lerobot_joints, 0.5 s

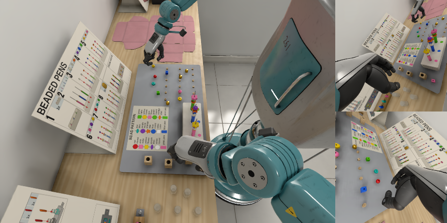R joints 70 54 -92 86 83 -30 -10, 524 -264 62, -1 0 -100, 76 65 0, 13, tips 18 27 106, 17 67 108, 6 43 74. L joints 94 79 -101 136 60 -50 36, 392 250 213, 0 0 -100, -87 50 0, 31, tips 15 -24 124, 24 -69 126, 6 -70 125. Torso joints 359. Base. Camera 438 398 660, 2 -55 -84, -100 -3 -1
{"right_j1.pos": 70.3, "right_j2.pos": 54.1, "right_j3.pos": -92.4, "right_j4.pos": 86.3, "right_j5.pos": 82.8, "right_j6.pos": -30.4, "right_j7.pos": -9.7, "right_grip.pos": 14, "right_thumb_x.pos": 17.5, "right_thumb_y.pos": 26.9, "right_thumb_z.pos": 106.3, "right_index_x.pos": 17.2, "right_index_y.pos": 67.1, "right_index_z.pos": 108.3, "right_middle_x.pos": 6.2, "right_middle_y.pos": 43.1, "right_middle_z.pos": 74.3, "left_j1.pos": 93.8, "left_j2.pos": 79.0, "left_j3.pos": -100.6, "left_j4.pos": 135.6, "left_j5.pos": 60.4, "left_j6.pos": -50.1, "left_j7.pos": 36.1, "left_grip.pos": 32, "left_thumb_x.pos": 15.1, "left_thumb_y.pos": -24.1, "left_thumb_z.pos": 124.2, "left_index_x.pos": 23.6, "left_index_y.pos": -69.4, "left_index_z.pos": 125.6, "left_middle_x.pos": 6.2, "left_middle_y.pos": -69.8, "left_middle_z.pos": 125.4, "t1.pos": 358.6, "forward.pos": 0.0, "left.pos": 0.0, "turn_left.pos": 0.0}

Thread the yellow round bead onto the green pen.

{"right_j1.pos": 66.8, "right_j2.pos": 52.4, "right_j3.pos": -89.7, "right_j4.pos": 76.9, "right_j5.pos": 93.9, "right_j6.pos": -29.6, "right_j7.pos": -25.1, "right_grip.pos": 14, "right_thumb_x.pos": 17.7, "right_thumb_y.pos": 27.2, "right_thumb_z.pos": 106.0, "right_index_x.pos": 17.1, "right_index_y.pos": 67.0, "right_index_z.pos": 108.2, "right_middle_x.pos": 6.2, "right_middle_y.pos": 43.3, "right_middle_z.pos": 73.7, "left_j1.pos": 93.8, "left_j2.pos": 79.0, "left_j3.pos": -100.6, "left_j4.pos": 135.6, "left_j5.pos": 60.4, "left_j6.pos": -50.1, "left_j7.pos": 36.1, "left_grip.pos": 33, "left_thumb_x.pos": 15.2, "left_thumb_y.pos": -23.3, "left_thumb_z.pos": 124.4, "left_index_x.pos": 23.6, "left_index_y.pos": -69.8, "left_index_z.pos": 125.6, "left_middle_x.pos": 6.2, "left_middle_y.pos": -69.8, "left_middle_z.pos": 125.3, "t1.pos": 358.6, "forward.pos": 0.0, "left.pos": 0.0, "turn_left.pos": 0.0}
